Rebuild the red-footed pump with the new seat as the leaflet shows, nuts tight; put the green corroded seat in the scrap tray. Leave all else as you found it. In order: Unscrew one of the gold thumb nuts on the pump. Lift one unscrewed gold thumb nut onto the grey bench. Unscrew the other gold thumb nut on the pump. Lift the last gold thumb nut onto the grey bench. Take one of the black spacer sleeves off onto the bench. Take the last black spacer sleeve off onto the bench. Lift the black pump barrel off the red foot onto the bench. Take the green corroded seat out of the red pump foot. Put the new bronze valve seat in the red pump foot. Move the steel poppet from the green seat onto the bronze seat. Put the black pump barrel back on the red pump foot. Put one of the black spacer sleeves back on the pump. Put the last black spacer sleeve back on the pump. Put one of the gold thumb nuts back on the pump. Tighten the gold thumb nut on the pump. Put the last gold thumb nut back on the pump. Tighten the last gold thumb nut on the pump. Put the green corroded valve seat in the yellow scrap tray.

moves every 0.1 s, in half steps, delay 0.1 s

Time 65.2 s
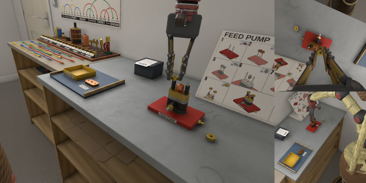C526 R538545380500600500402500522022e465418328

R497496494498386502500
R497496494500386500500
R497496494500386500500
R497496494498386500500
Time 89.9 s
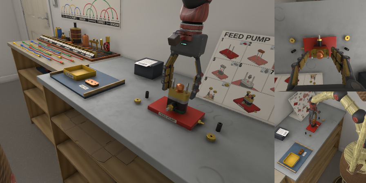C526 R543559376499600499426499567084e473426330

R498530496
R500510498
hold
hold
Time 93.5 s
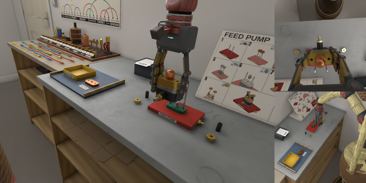C526 R529553361500600500426499567070e461413320

R474548471
R479550476
R486546482
R490542487
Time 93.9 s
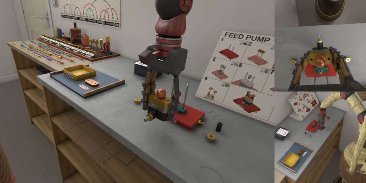C526 R524565355500600500426499567070e464417320

R495532493
R498528496500498500515
R500512498
hold
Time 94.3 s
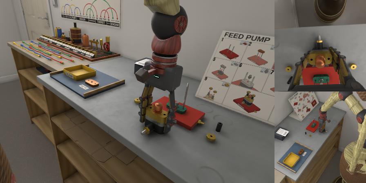C526 R523575354499600500425500567070e468422321

hold
hold
hold
hold
hold
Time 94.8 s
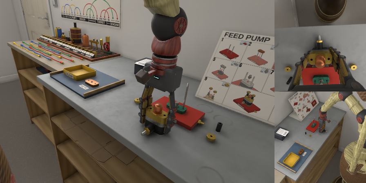C526 R523575354500600500425500566070e468422322

hold
hold
R498496496
hold
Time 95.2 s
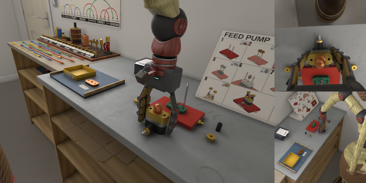C526 R523575354499600500425500566085e468422322

hold
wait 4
Re517502508
hold
hold
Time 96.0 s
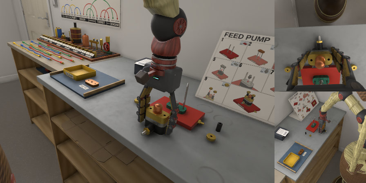C526 R523575354499600500425500566085e468422322

hold
R500482496
R500466496
R502440498
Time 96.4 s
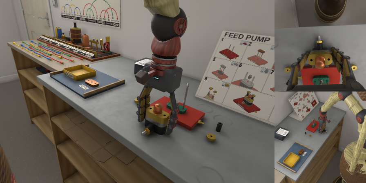C526 R523575354499600500425499566085e468421322

R500422498
R498414496
R500418498500506502465
R511424511500528502500
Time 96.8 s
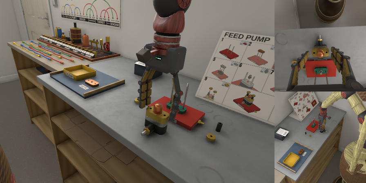C526 R523560354500600500425500566085e461413318

R525432525498554502500
R537444540498582500500
R545454551500602500500
R549460554500612500500
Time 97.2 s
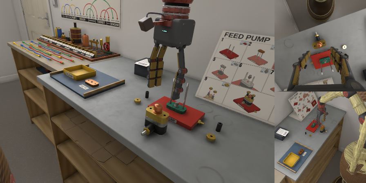C526 R528546359499600500454500589075e458410317

R549466552500614500500
R547476551502612500500
R542486547502604498500
R530502535502574500500
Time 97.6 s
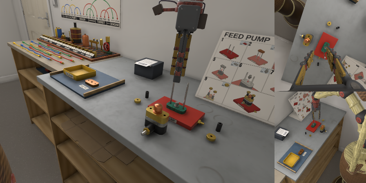C526 R538540371499600500533501594050e464414323

R517512520502542500500
R507512505502518500500
R500502498500506498500
hold
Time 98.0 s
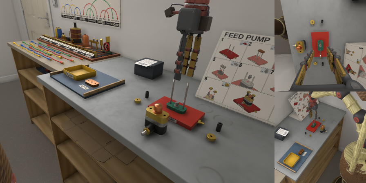C526 R543542376498600500566501575050e468418326

hold
R500508496
R501524494
R501550494
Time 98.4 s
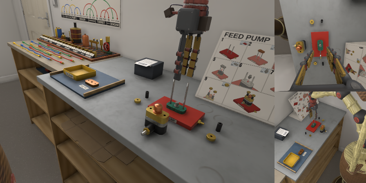C526 R543542376499600500566501575050e468418327

R500568496502500500500
R498580496
R500580498
R498572498
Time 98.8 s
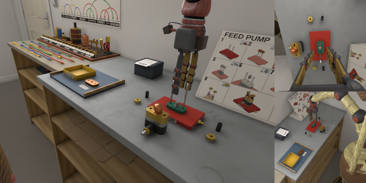C526 R543556376499600500566501575050e472424329

R498556498
R498536496
R498522496
R500508498
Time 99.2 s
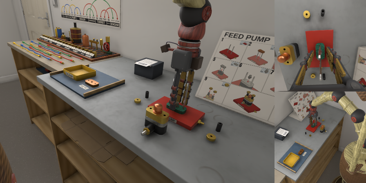C526 R543569376499600500566501575050e476431332

hold
hold
R498496496500500500460
R498496496500500500460
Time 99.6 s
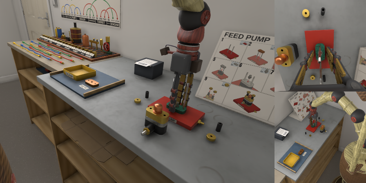C526 R543571376499600500566500575050e477432332

R500496498500500500460
R500496498
hold
R500496496500500500460
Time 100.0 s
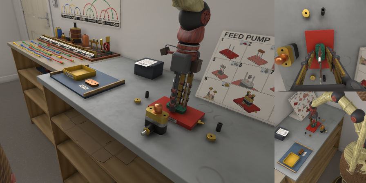C526 R543571376499600500566501575043e477432332

R500496498500500500462
hold
hold
hold
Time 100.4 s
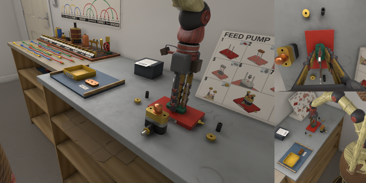C526 R543571376499600500566501575036e477432332

hold
hold
R500484496
R498468496
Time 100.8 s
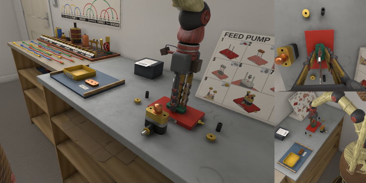C526 R543571376499600500566501575036e477432332

R500448496
R498436496
R498428498
R498430498
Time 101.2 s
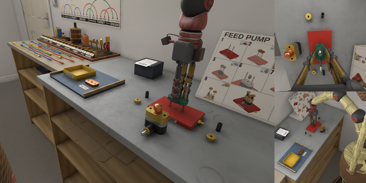C526 R543560376499600500566501575036e474427330

R500432496
R500432496
R500430496
R496434497
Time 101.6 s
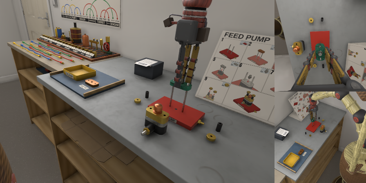C526 R543547376499600500566501575036e469420327

R484446500
R466464506
R443488513
R426506517
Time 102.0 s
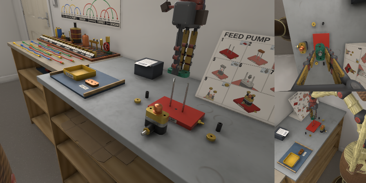C526 R538538377499600500566501575036e464415325

R418516518
R418522518
R420526518
R422530518
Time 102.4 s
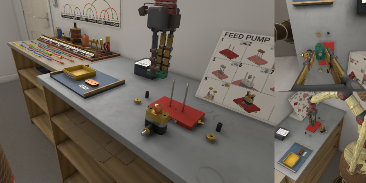C526 R521543381499600500566501575036e456411327

R424532517
R423532515
R423538515
R428542517
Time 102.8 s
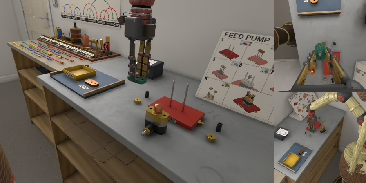C526 R505551385499600499566501575036e450411330

R433546514502500502500
R441548513
R453552508
R465552506
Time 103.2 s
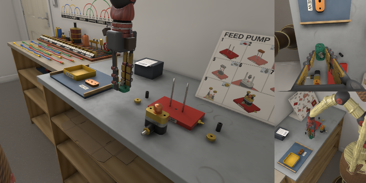C526 R491562389499600500566501575036e447413334

R476550503
R486544502
R494534499
R498526496502500500513
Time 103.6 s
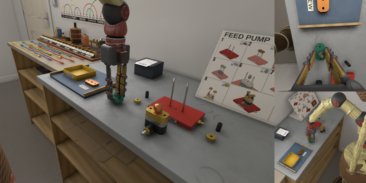C526 R487573390499600500567501575036e448418340

R500514496
hold
hold
hold
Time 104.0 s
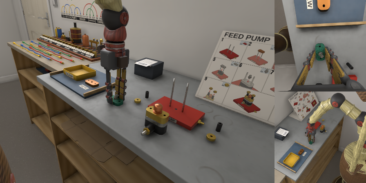C526 R487575390499600500567501575037e449421341

hold
hold
hold
hold
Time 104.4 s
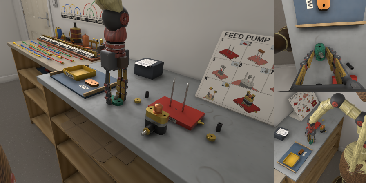C526 R487576390499600500567501575049e450421341

hold
R500488498
R500478498
R500460498
R496448499
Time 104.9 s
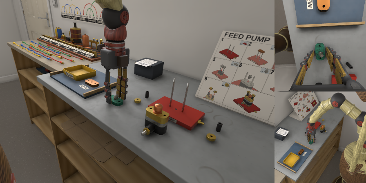C526 R487574390499600501567500575049e449420340

R483442512
R465446530
R439460558498498500500
R419476580
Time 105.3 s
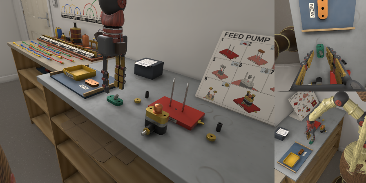C526 R484563393499600501567500575049e443414337

R408492590500498500500
R408500590
R413512583
R424524572
